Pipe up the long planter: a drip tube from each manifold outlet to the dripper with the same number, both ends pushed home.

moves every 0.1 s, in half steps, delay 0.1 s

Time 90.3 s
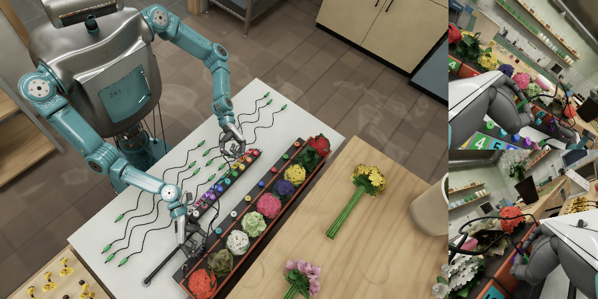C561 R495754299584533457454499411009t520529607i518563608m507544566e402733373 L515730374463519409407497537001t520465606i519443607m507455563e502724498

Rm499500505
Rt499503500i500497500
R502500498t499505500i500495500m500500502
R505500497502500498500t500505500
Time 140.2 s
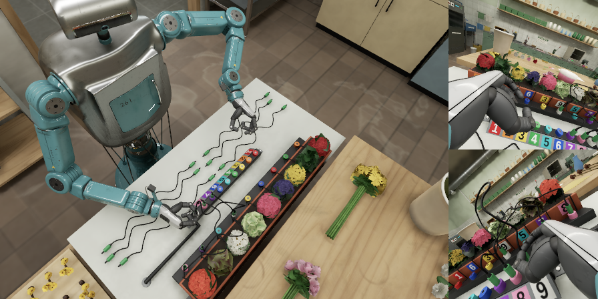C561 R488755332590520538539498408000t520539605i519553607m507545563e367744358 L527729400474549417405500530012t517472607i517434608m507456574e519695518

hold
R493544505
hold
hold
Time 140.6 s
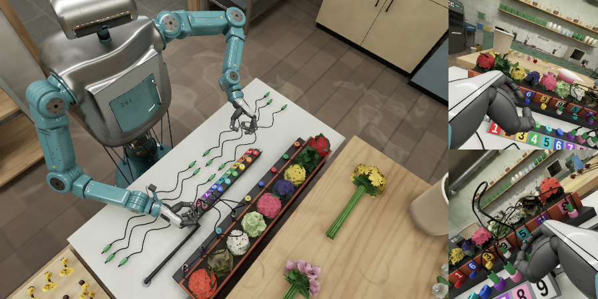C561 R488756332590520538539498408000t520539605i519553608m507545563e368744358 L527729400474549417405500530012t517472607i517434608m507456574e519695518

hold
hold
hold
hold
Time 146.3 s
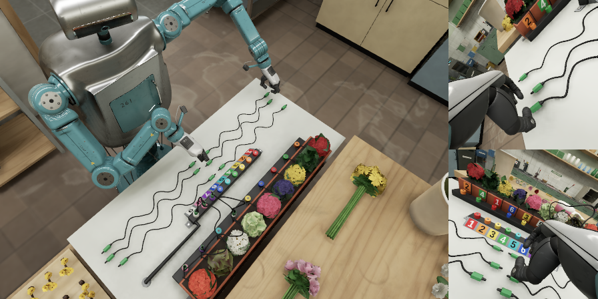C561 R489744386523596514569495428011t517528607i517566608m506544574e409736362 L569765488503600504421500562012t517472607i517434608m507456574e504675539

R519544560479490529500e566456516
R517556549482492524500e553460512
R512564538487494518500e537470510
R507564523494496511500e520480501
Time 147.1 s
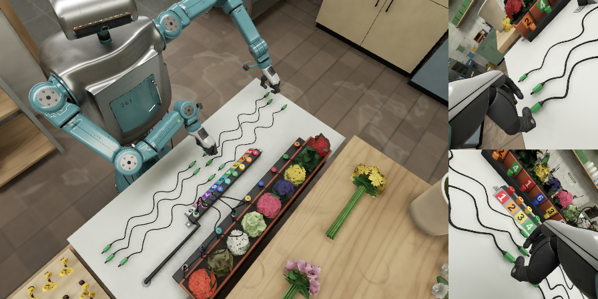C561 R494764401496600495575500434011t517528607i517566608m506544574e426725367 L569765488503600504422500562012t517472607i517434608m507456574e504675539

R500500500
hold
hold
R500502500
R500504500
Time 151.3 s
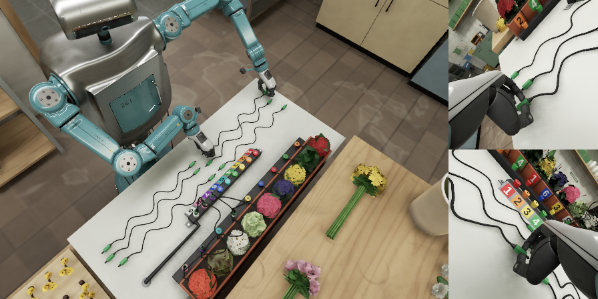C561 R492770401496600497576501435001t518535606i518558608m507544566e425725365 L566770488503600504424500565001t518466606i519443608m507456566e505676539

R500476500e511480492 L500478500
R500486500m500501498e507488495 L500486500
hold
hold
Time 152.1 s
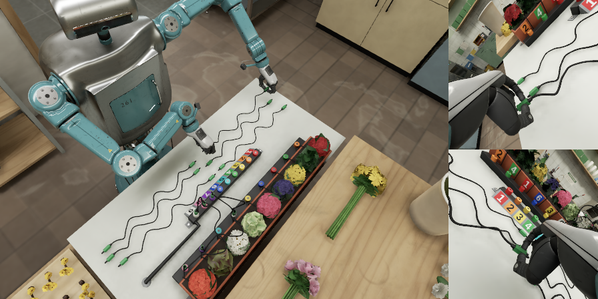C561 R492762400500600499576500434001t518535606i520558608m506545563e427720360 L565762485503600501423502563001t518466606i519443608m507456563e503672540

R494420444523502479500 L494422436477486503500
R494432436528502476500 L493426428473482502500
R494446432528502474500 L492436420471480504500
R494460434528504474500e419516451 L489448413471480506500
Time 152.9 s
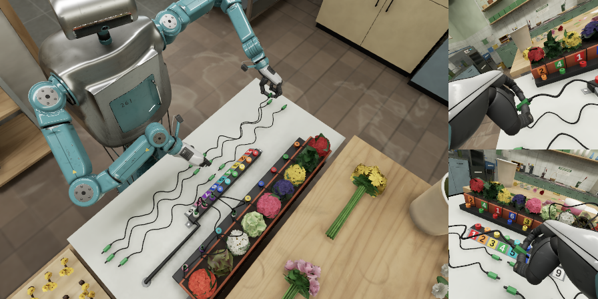C561 R491738375533588535573500432001t518535606i520558608m506545563e399719336 L562738452503593465409517537001t518466606i519443608m507456563e504675539

R496496435528504474500 L490494409469478505500
R496498435528504474500 L490494409467478505500
R496500435528502474500 L490494409467478503500i502516489m500499499
R494500434528502474500 L490492409467476503500
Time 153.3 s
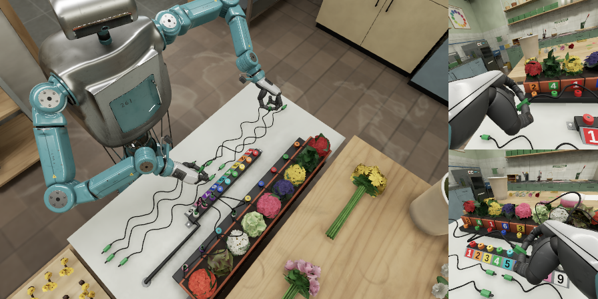C561 R491736362549571551571501430001t518535606i520558608m506545563e382722332 L560735432507583445404520518001t518466606i519443608m507456563e513682530

R496498437528504474500t503514492i502484489 L488494409469476505500
R496498437528504474500e459488492 L488494407469478505500e534548424
R495500439529502472500e468478485 L490496407469478503500e529550417
R497498441528502474500t502516491i503483490e479466479 L489494411469478503500e521552414
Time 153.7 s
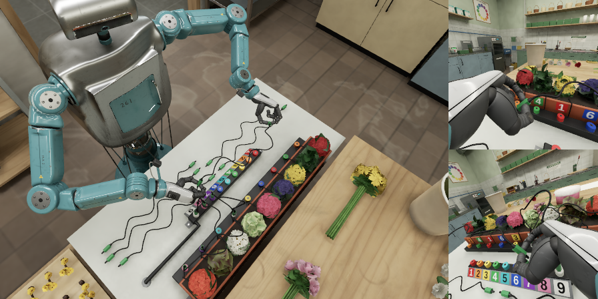C561 R490736349562549562570502429001t518535606i519557608m506545563e371720331 L558733411515569429402518497002t518466606i520443608m507455562e520692516

R498498449523504479500 L491496428473482504500e513544429
R500498458517504484500e497488493 L492496444479486503500
R499500465514504486500e497534520 L493496454484488502500
R499500467516502486500t501518490i504483489e500562540 L493498452484488502500
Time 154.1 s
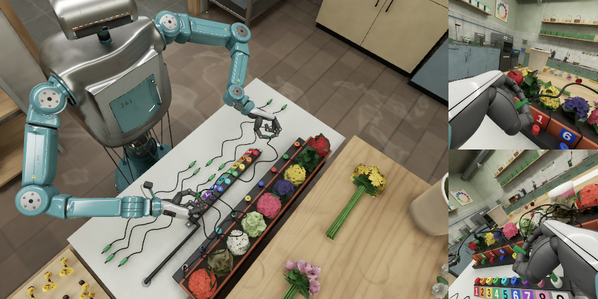C561 R490734338569528567569503428001t519535606i518557608m506545563e368715328 L556732395524554420403513480002t518466606i520443608m507455562e524701500

R499500457519502481500e512576556 L492496434480486501500
R498498449524502475500 L489494413473482502500e478566406
R495502451524502477500 L486496405469478503500e458588394
R496500461517502482500 L488500407469478505500e440588392
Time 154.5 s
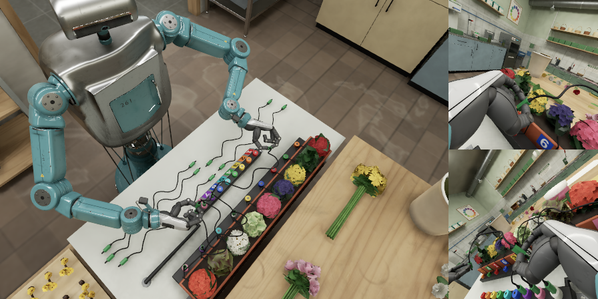C561 R490734329572508568568505427001t519535606i518557609m506545563e370729338 L554730381532542415405508469002t518466606i520443608m507455562e522711485

R499498480509502491500 L489514417471480504500e429576398
L491536430475482502500e425564411
R500500500 L493554454484488502500e432554443
L497566479e441548473
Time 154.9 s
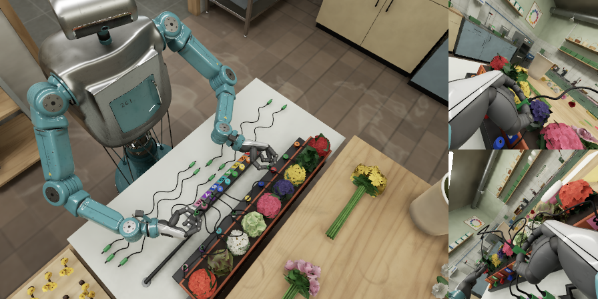C561 R489733323573496568568506427001t519535606i518557609m506545563e374734343 L553733363544525414411497454002t518466606i520443608m507455562e508727464

L501568496e447542492
L500568502e458530496
L498560502e474516496
L500550500e486508496
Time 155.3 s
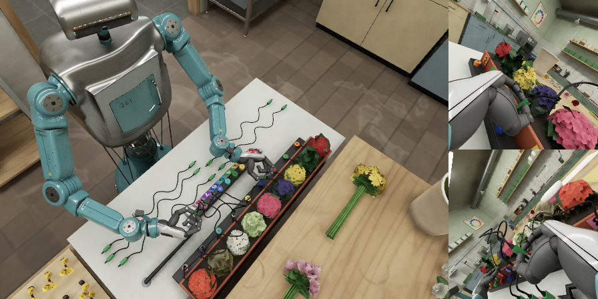C561 R489733323573497568568506427001t519535606i518557609m506545563e374734343 L552747360545523414412495452002t518466606i520443608m507455562e497736460

L500528500t503485492e495502495
L500510500
hold
hold
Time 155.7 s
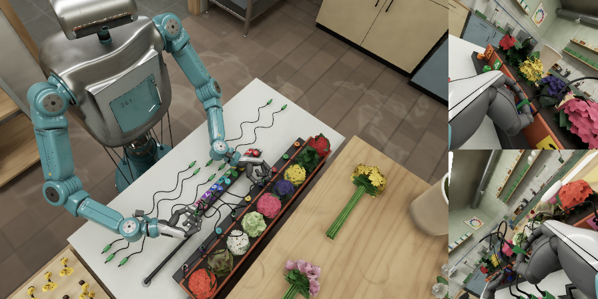C561 R489733323573497568568506427001t519535606i518557609m506545563e374733343 L552754360545523414412495452002t518466606i520443608m507455562e495736459

hold
hold
hold
L500498500
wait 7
L500508502500500498500
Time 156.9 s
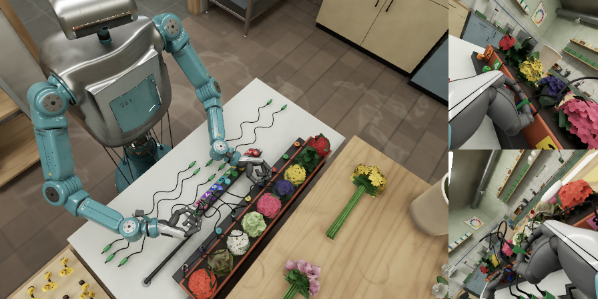C561 R489733323573497568568506427001t519535606i518557609m506545563e374733343 L552753360545523414412495452002t518466606i520443608m507455562e495736459

L500516502501500496500
L500520500
L500516500
L497514504
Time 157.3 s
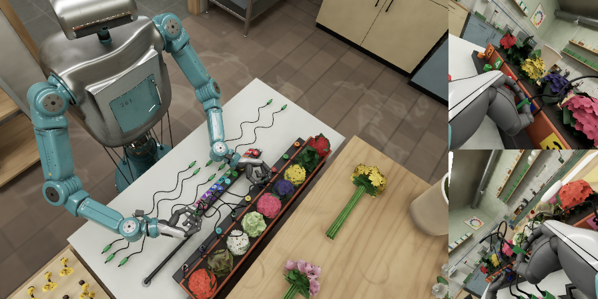C561 R489733323573497568568506427001t519535606i518557609m506545563e374733343 L552756360546522414412497453002t518466606i520443608m507455562e494737459

L497512508
L496514510e491510509
L494518511502502500500e488514510
L494520511e486514510
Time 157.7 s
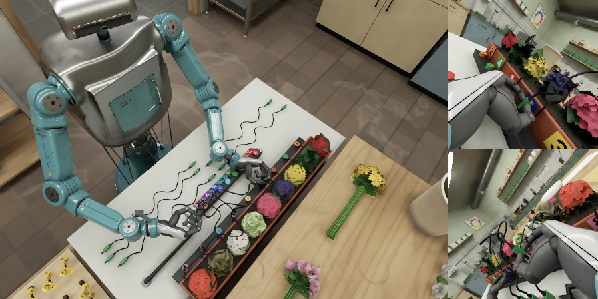C561 R489733323573497568568506427001t519535606i518557609m506545563e374734343 L552758361546522414412497453002t520466607i520443608m507455562e494738459

L495520509e487510506
hold
hold
L495514503
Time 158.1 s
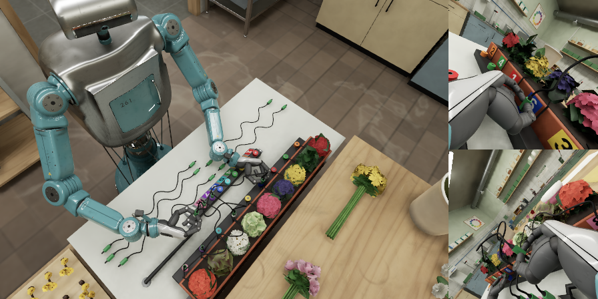C561 R489733323573497568568505427001t519535606i518557609m506545563e374733343 L552759362545522413412498453002t522466607i520443608m507455562e492739460

hold
Lt498484491i502516488
hold
hold
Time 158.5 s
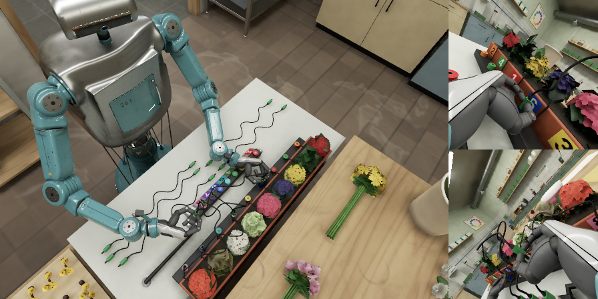C561 R489733323573497568568506427001t519535606i518557609m506545563e374734343 L552759362545522413412498453002t522466607i520443608m507455562e492739460

hold
hold
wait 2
L496510501t498488494i502512492
L498506500500500500500t499496498i500505497
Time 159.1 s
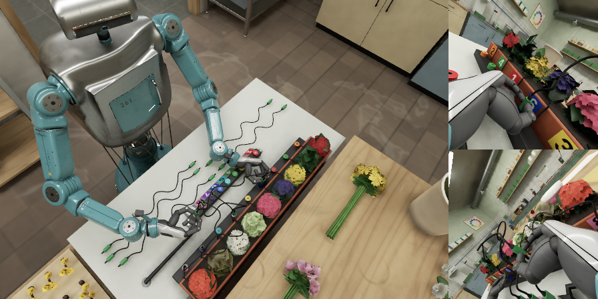C561 R489733323573497568568505427001t519535606i518557609m506545563e374734343 L552759362545522414412498453002t522466607i519443608m507455562e492739460

Lt500501500i500499500
L498504500t500501500
L498494498t500502500i500498500
L499478496502500498500t500503500i500497500
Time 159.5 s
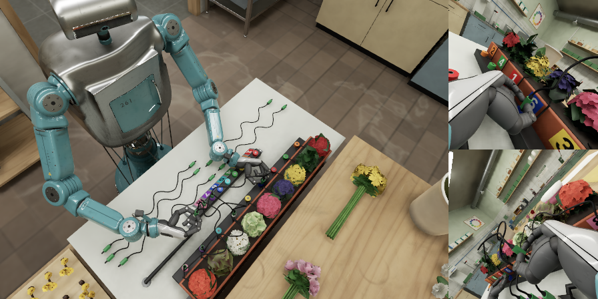C561 R489733323573497568568506427001t519535606i518557609m506545563e374734343 L552759362545522414412498453004t522467607i519442608m507455562e492739460

L499472496t500505500i500494500m500501502
L499474496502500498500t498502500i500494500m500501506
L501484496t496500500i499497500m500500507
Lm499499507
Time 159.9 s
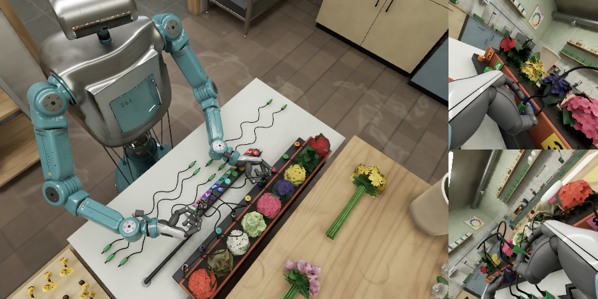C561 R489733323573497568568506427001t519535606i518557609m506545563e374733343 L551754362545523414412500453010t521471607i519436608m507456566e492739460

Lm499500506
Lm500501505
Lm500501503
hold
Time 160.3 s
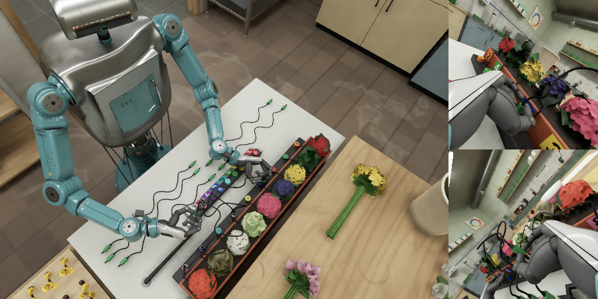C561 R489733323573497568568506427001t519535606i518557609m506545563e374733343 L551754361546523414412500453009t518470607i518436608m506457574e492739460

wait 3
Li500501500
L502500500t499495500i500505500
L506500499500500498500
Li501505500
Lt500498499i501506499
Lt500502500i501505500
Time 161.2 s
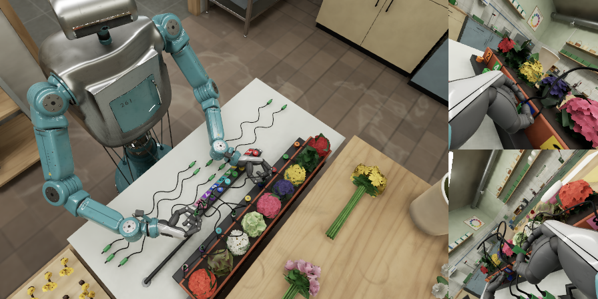C561 R489733323573497568568506427001t519535606i518557609m506545563e374733343 L552754361546522414412501453002t517466607i518441608m506457574e493738460

Lt500504500i500505500
L498506502t500504500i500505500
L494512501t501495497i501505497
L494518501t502483492i503512491m500500498
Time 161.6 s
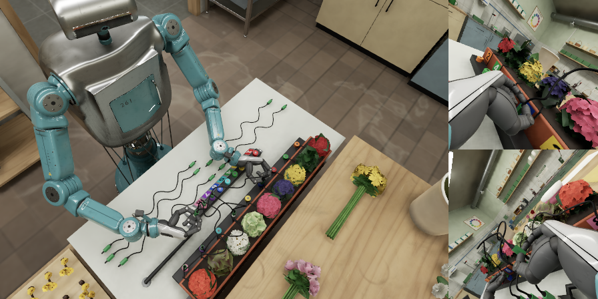C561 R489733323573497568568506427001t519535606i518557609m506545563e374733343 L552754361546522414412501453002t517468607i519446608m506457574e492739460

L496526501t503474485i505519484m500500497
L497534504t503473482i505520483m500500497
L497540504t503473481i505521484m500500497
L499542504m500500497
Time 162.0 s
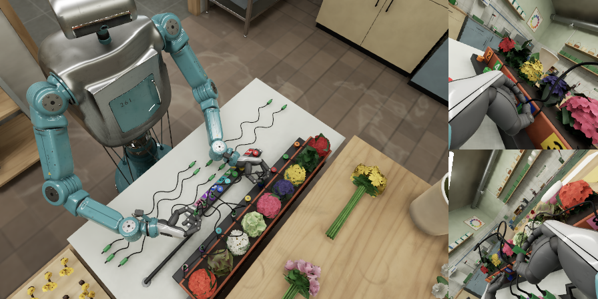C561 R489733324573497568568505427001t519535606i518557609m506545563e374733343 L551755361546521414412501453000t518466607i519448606m506457571e492739460

L498540502m500500497
Lt502475482i505522483m500500497
hold
Lm500500497
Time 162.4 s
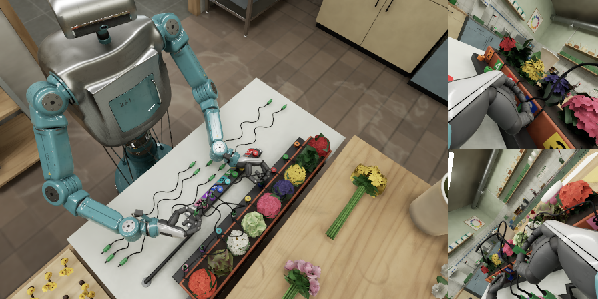C561 R489733324573497568568505427001t519535606i518557609m506545563e374734343 L552756362546521414412501453000t519464606i519447607m506456568e492739459

hold
hold
Lt502475482i505523482m500499498
hold
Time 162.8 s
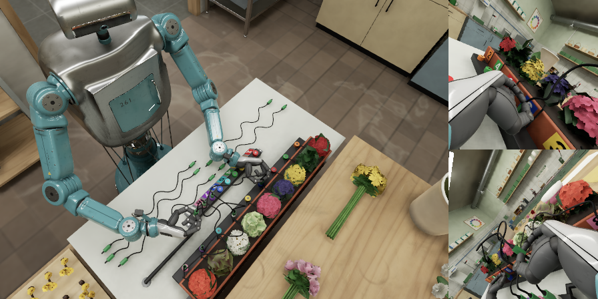C561 R489733324573497568568505427001t519535606i518557609m506545563e374734343 L552756362546521414412502453000t519464606i519447607m506456565e492739459

hold
hold
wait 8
L496522501
L498510500
